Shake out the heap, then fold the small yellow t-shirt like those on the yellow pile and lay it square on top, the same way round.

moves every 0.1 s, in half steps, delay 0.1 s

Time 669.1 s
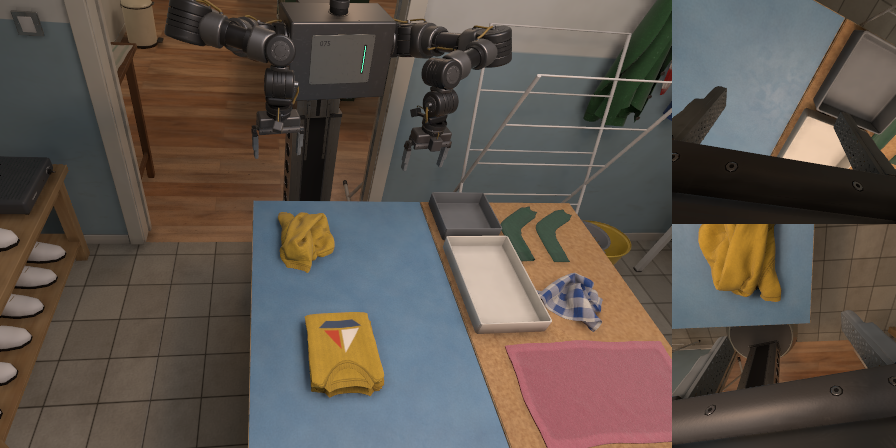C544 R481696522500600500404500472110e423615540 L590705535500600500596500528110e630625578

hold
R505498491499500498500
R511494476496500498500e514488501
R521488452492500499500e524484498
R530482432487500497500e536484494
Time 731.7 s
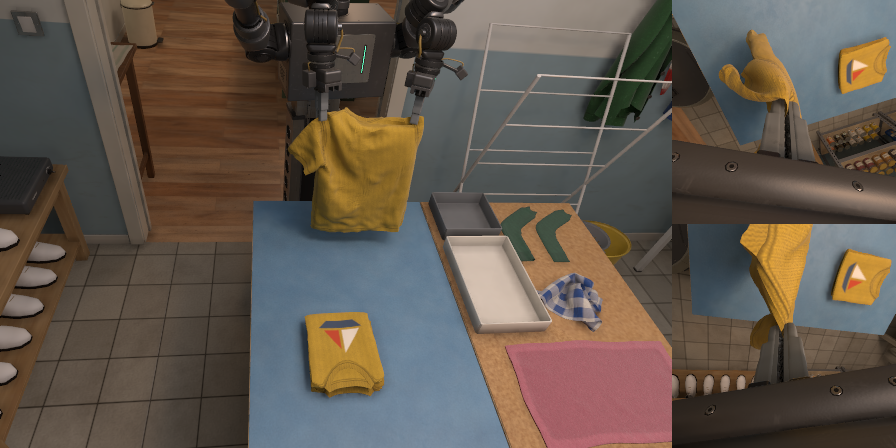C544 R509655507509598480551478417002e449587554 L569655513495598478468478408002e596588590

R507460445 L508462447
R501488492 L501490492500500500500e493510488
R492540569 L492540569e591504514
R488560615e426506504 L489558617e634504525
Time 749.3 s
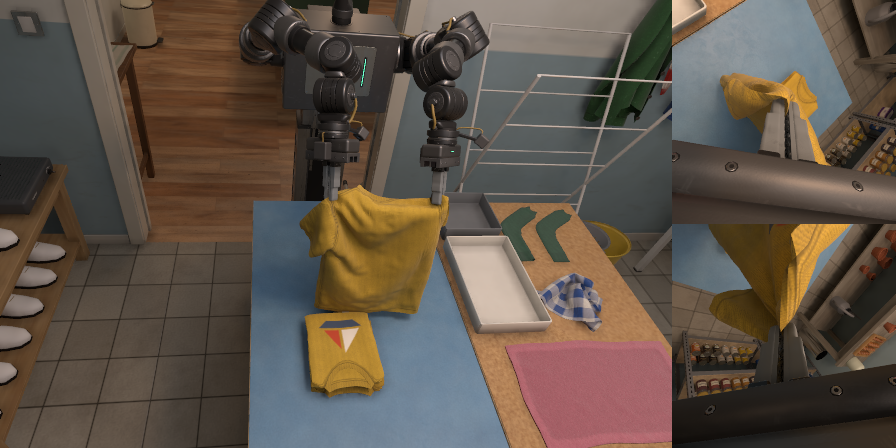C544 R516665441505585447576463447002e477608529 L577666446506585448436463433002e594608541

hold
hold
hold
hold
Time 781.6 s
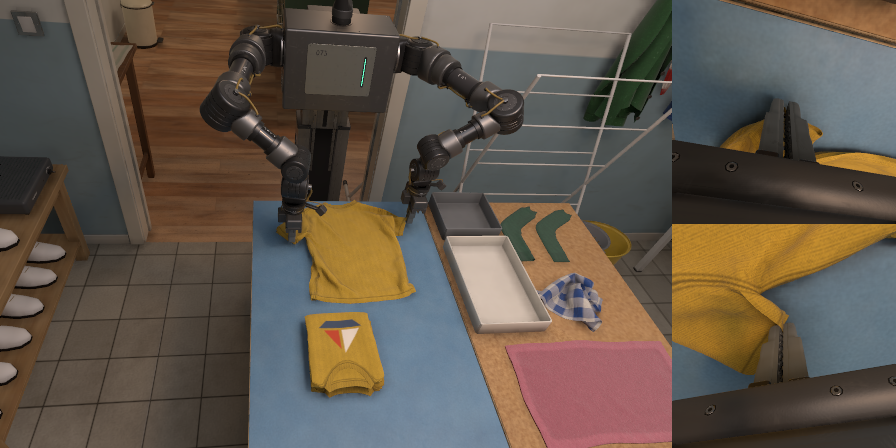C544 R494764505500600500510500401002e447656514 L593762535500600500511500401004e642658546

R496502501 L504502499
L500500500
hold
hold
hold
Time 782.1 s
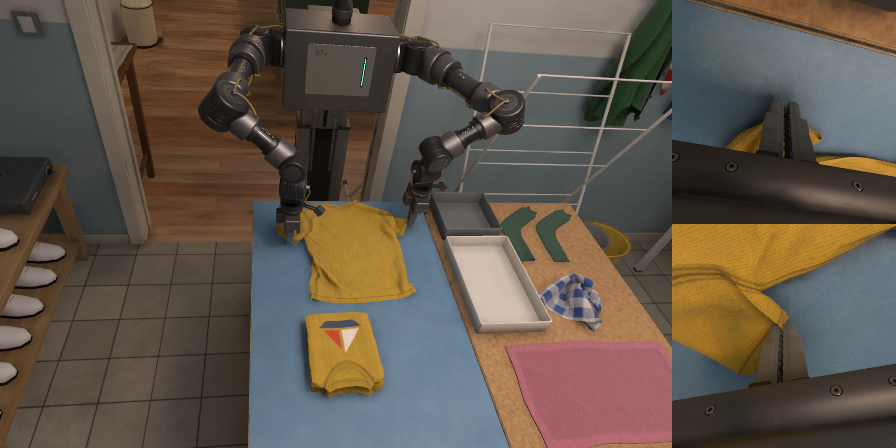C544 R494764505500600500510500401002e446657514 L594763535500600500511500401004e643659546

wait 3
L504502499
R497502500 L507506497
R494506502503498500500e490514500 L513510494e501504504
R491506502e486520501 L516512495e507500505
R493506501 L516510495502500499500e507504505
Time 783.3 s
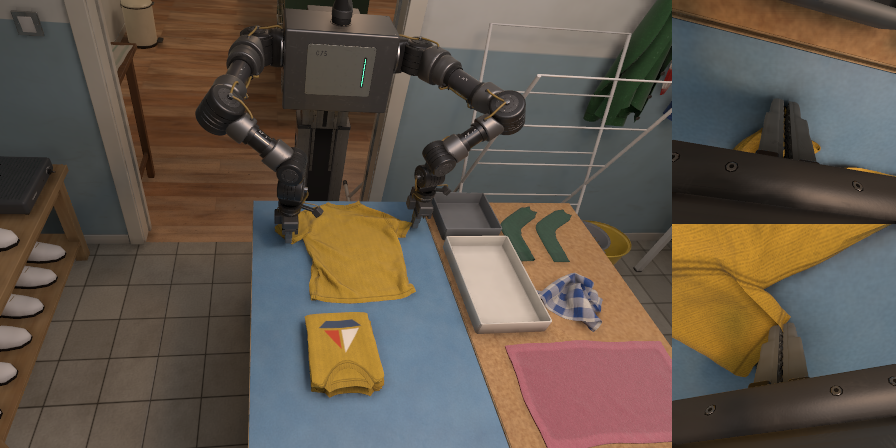C544 R492766505500600501511501401002e444660515 L597766533500600500510500401004e644660547

hold
hold
hold
R500498500500500500522 L500500500500500500520
hold
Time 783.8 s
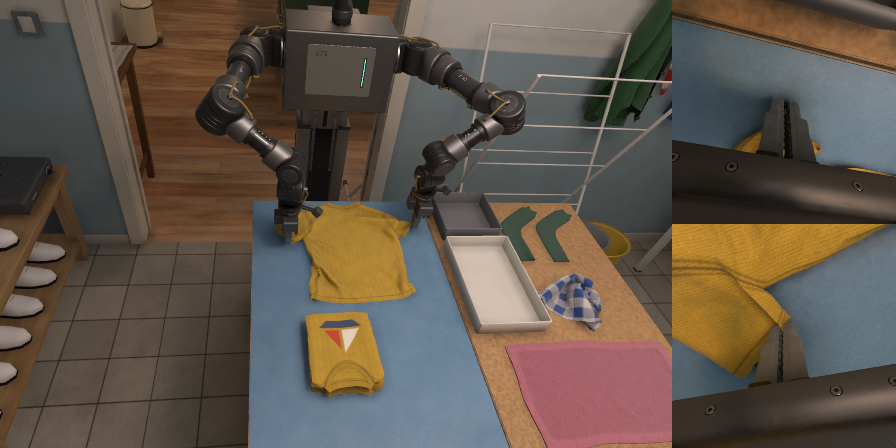C544 R492766505500600501511501401002e444660515 L597766533500600500510500401004e644660547

hold
hold
hold
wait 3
R500480503 L503478500
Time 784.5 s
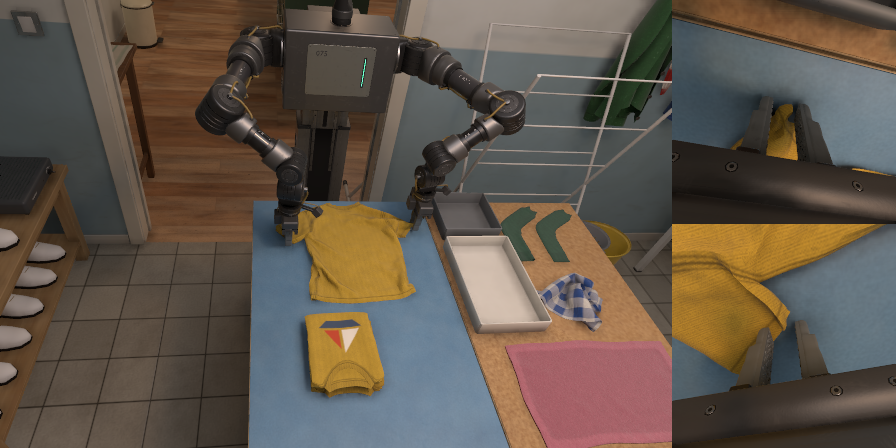C544 R492765505500600501511501401024e444659515 L597766533500600500510500401024e644660547

R501456504498500501503 L505452496498500501503
R502430506497500500500 L508428491
R505418509497500500503 L508420488500502500500
R510418510499502498500 L506424479499516498500
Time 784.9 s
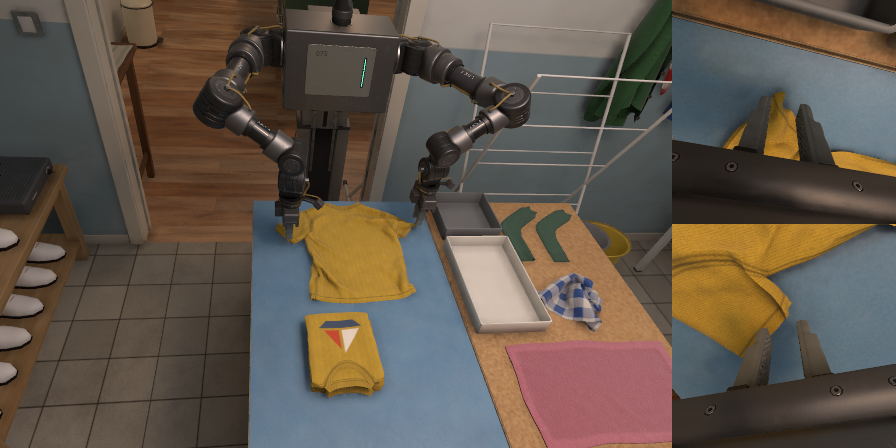C544 R492756506500600500511500401029e443655515 L598756532500600500510500401027e646654549

R516430510500500497500 L502438467497530497504e494446499
R524440514502500496500 L502450458496540498500e486454496
R535444515502500496504 L498456447496540498500
R545448520502500496500 L498460440496540498500
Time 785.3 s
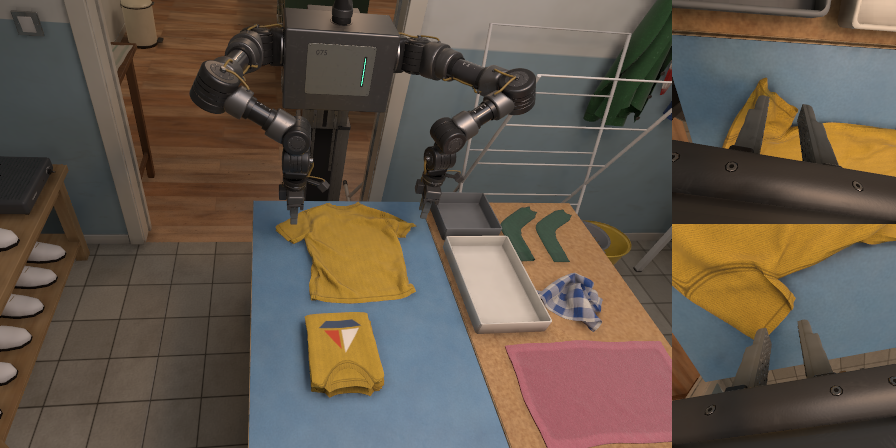C544 R496743508502600500511499401033e441645516 L599744526501600498491498400031e646644550

R552448522499500496503 L495460434496540498505
R554454525501500494500e535468502 L494466433496540498500
R559460524e540470501 L492470429496540498503
R561466525502500496500e545476502 L490476428495542497500
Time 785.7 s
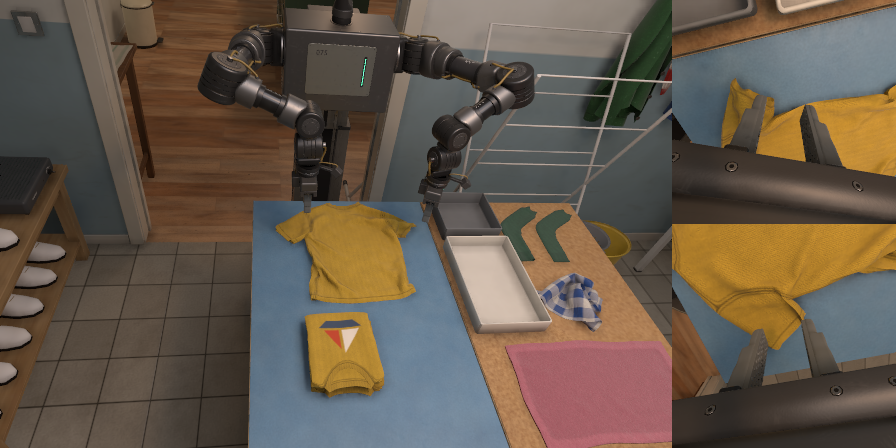C544 R506733513505600500510499401036e446638516 L598737513501600495464496407039e642638548

R561472525502500496505 L492482429495540497500
R560478526501500494500 L493488434495540497500
R558484527501500494500 L492494437495540497503
R557490526501500494500 L495498440493540495500
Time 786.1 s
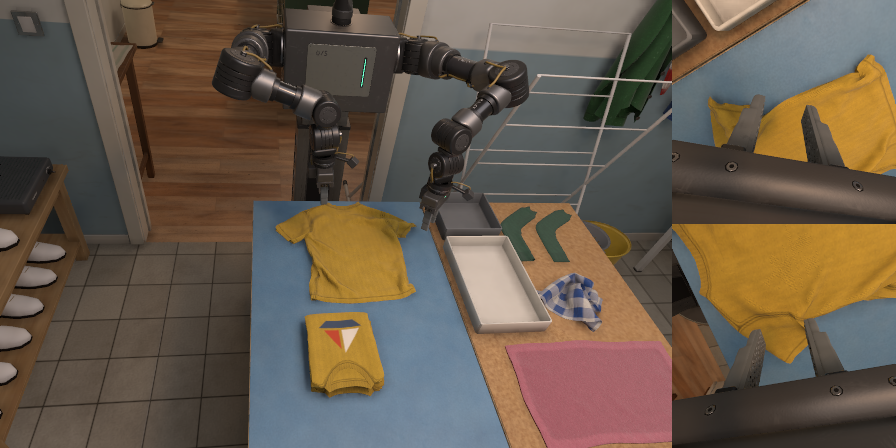C544 R518728517508600500510499401041e455635516 L596734500501600492440494420042e635636544

R559492524501500494500 L493500444492540494500e464494481
R560494526502500493500 L493500444491540492500
R562494529502500493503 L493500444491540492500
R562494529499500493500 L494500445491538492500
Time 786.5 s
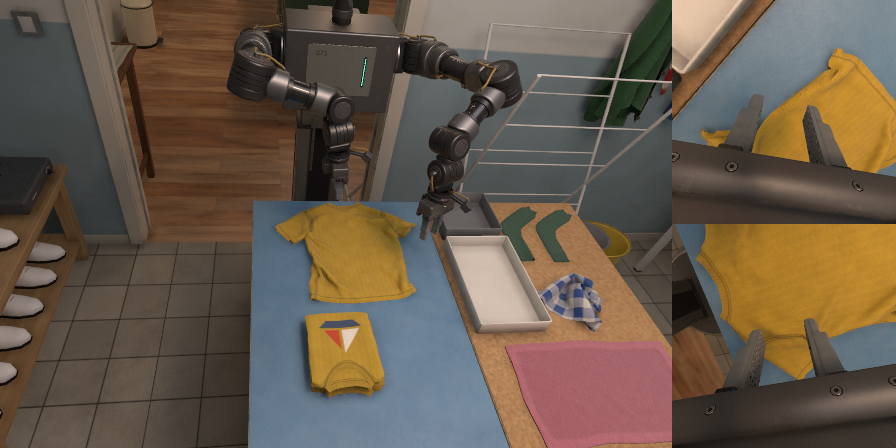C544 R529726523512599501510500401041e463635516 L595734488502599487421494440042e628635540

R565494529499500493500e549498506 L493502447491538492503
R566496531499500493500 L493502447491540492500e472512484
R566496531501500494500 L491504448491540492504e477522485
R569498531502500493500 L491506448491538492500
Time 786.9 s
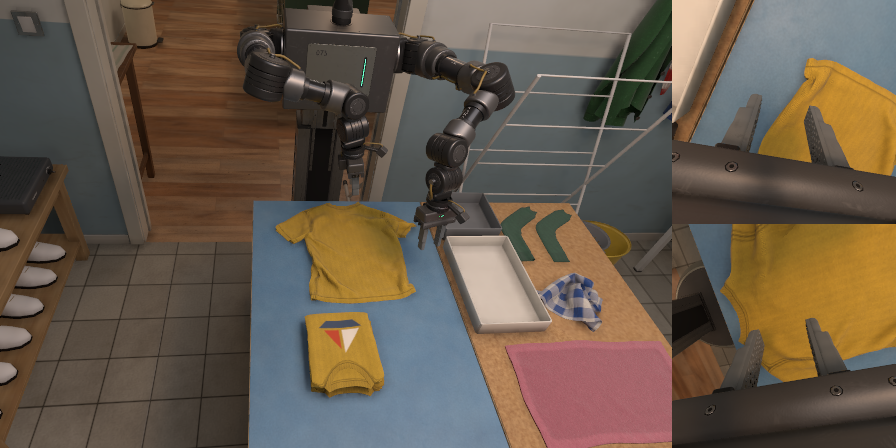C544 R542726528516599501510499401044e473635518 L594734478503598481407496463046e622636537

R568498530502498493500 L491508448491538492500
R557498526501500494503 L493506457492532494500e484520490
R543498521499500496500 L495504468493524495500e491522492
R523500512 L497504484497512497500
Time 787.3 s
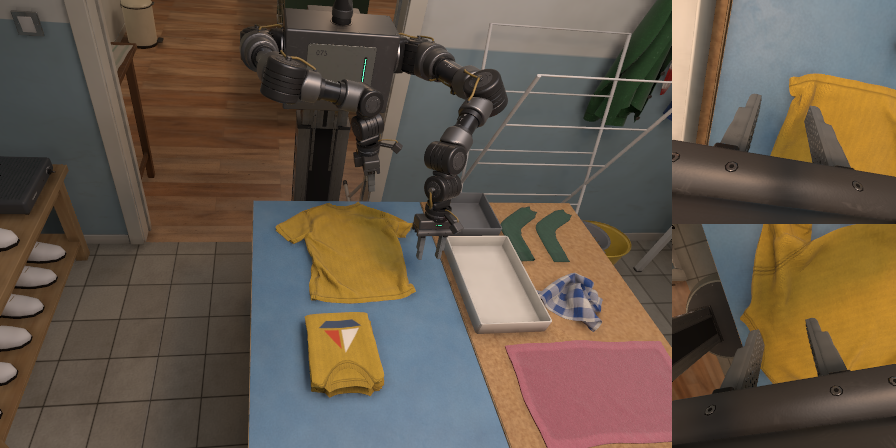C544 R554725534520598502510500401044e483637520 L592735468503597475401499486046e618640534

R509500505
R500500500500500500503
R497500500500500500503
hold
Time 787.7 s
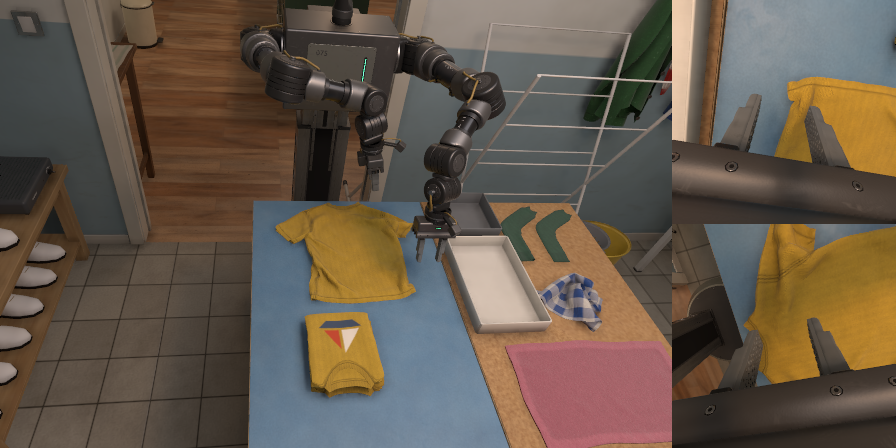C544 R556725535520598501511499401047e486637520 L592736467503597474401500489046e617642534

hold
hold
hold
hold
R502498496500492500500 L498496501498500501500
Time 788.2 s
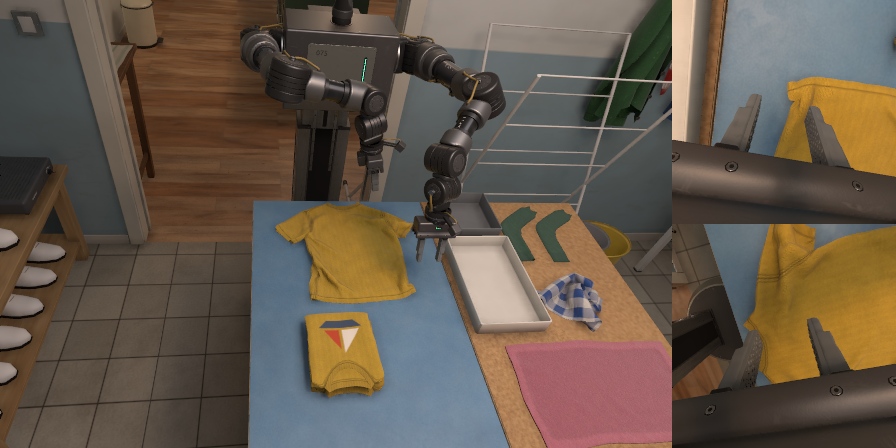C544 R556725535520598501511499401047e486637520 L592736467503597474401500489046e617642534

R505498493497484500497 L497494500497500500500
R510498487496474501500 L497490497494500499500
R511498486494468502500 L495488497494500499497
R512498483493462503500 L495486497494500499500
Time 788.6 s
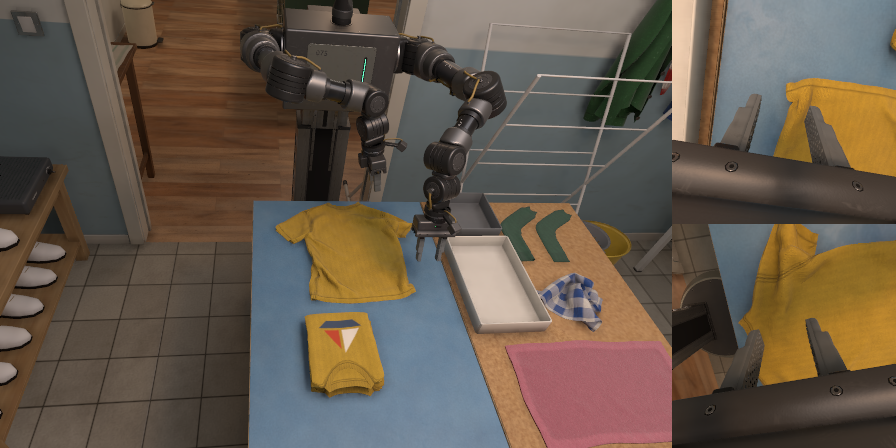C544 R557725533520598502522498403044e486637521 L591735467503596472401500489046e618641534

R513498481491462502500 L493488495494500499500
R513498481493462501500 L493488495494500499500
R512498483493462501500 L493488495492500499500
R510498481491462502497e520484512 L495486497
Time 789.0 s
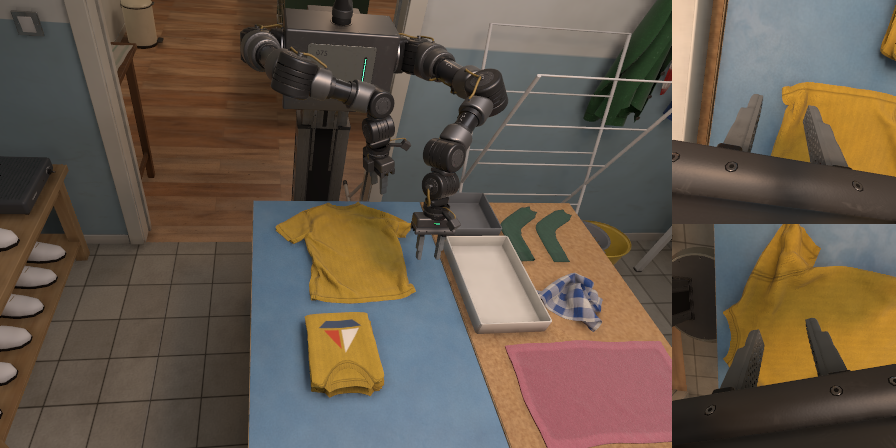C544 R560725529518598502547494412044e490635522 L590732466503595468401500489043e618640535

R512496483491462502500e521480514 L495488497494500499500
R513496481491462502500e521482514 L496486495494500499497
R512498483494462502500e520488512 L495486497492500499500
R512498480494462502500 L493486495492500499500
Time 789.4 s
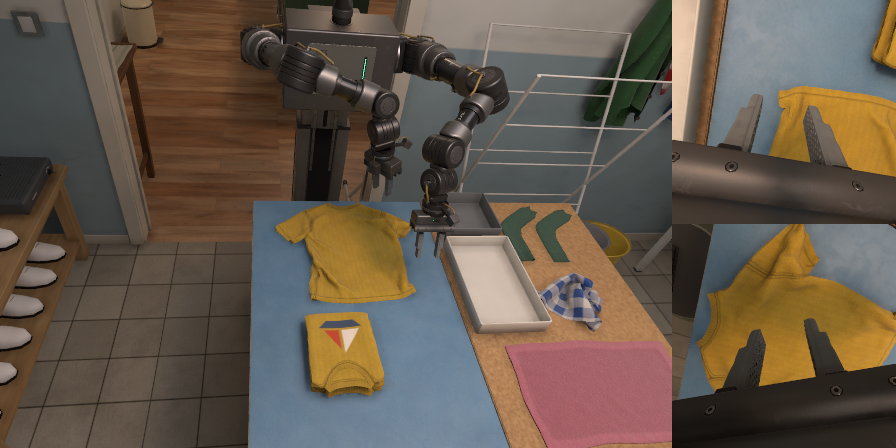C544 R562724525516599501570490429041e494631525 L589729465504593463401500489040e619638535

R510498481494462502500 L493486495493500498500
R512498483491462502500 L495488494494500499500
R512498483491462502497 L493488495494500499500
R513496481491462502500 L495488497493500501500
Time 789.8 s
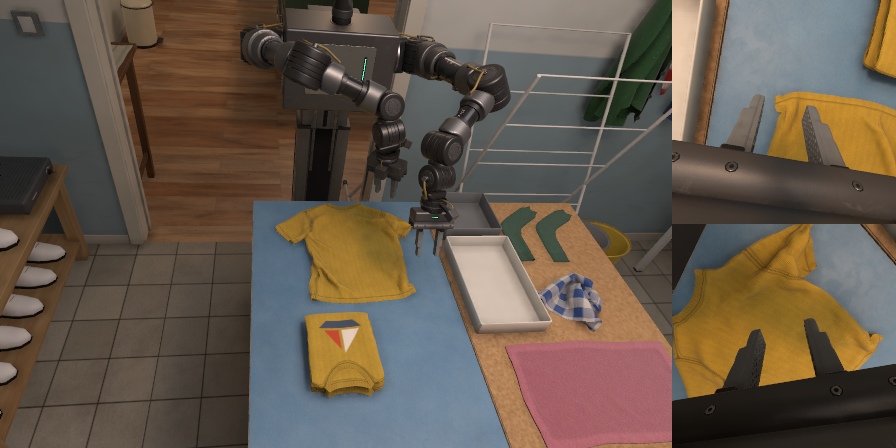C544 R564724522514599501584488448041e497630527 L588727464504591460401500489040e619637536

R513496481493464501500 L495486497492500499496
R513498481493462501497 L495486497493500498500
R512498483493464501500 L493486495494500499500
R509498485494470502500 L493488495494500499500
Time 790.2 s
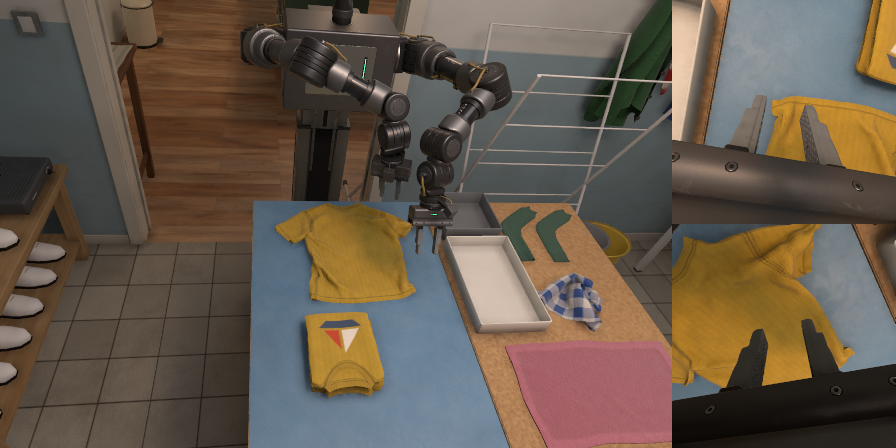C544 R567723519513599499595487471036e501628529 L587725463505589455401500489036e620636536

R507498489496478501500 L497492497
R505500493498488501500 L499496498
L500498500
R500500500
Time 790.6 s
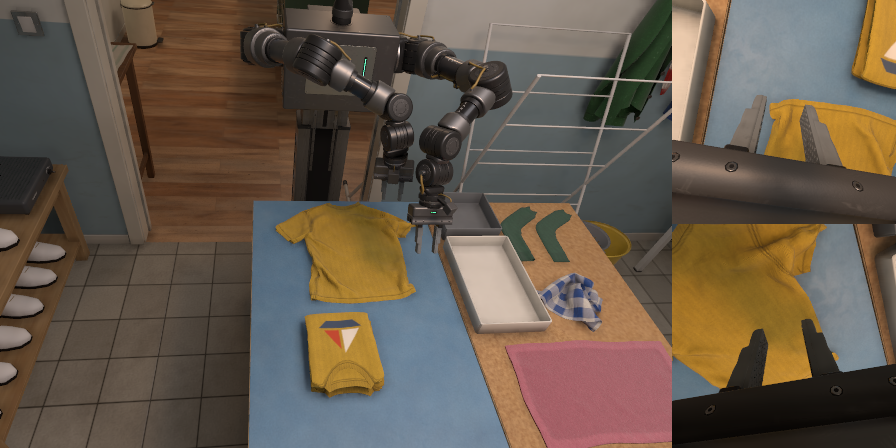C544 R568723517512599499598488484036e503628531 L587723463505588453401500489036e620635536

hold
hold
hold
hold
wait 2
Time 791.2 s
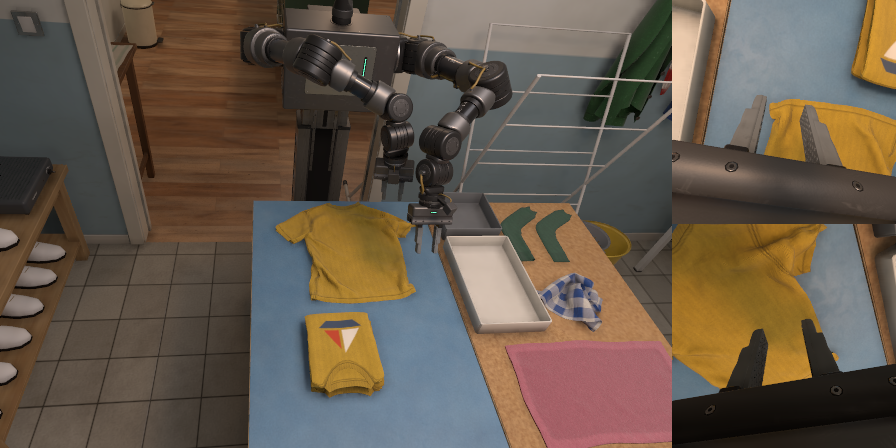C544 R568723517512599499598488484036e504628531 L587723463505588454401500489036e620635536

L496500501500502500500 B500500501
R501500502500498500500 L493498501 B500500503
R505500503 L490498498 B500500507
R512500506498496501500 L489500496500502500500 B500500512
R516500507 L485500494 B500500516
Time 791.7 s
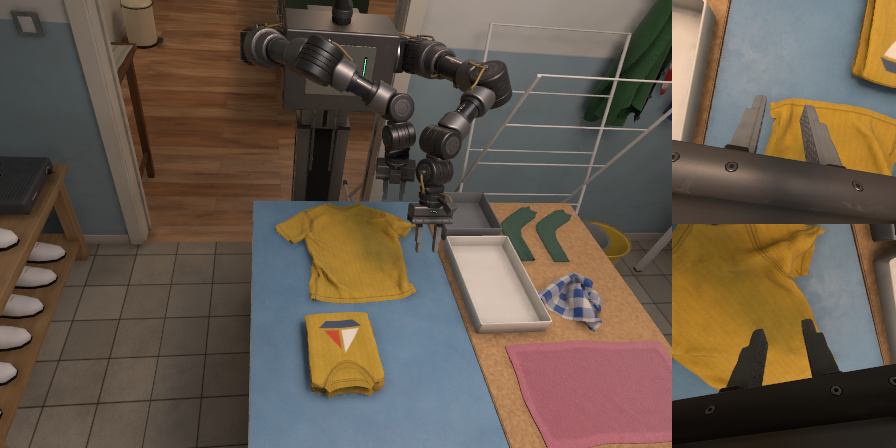C544 R570723517512599499598488486036e505628531 L587723463505588454401500489036e620635537

R516500507500496500500 L481500492500504500500 B500500519
R513500507 L471498487498504501500 B500500521
R509500505500496500500 L462500485500506500500 B500500522
R507500505 L454500481500508500500 B500500522
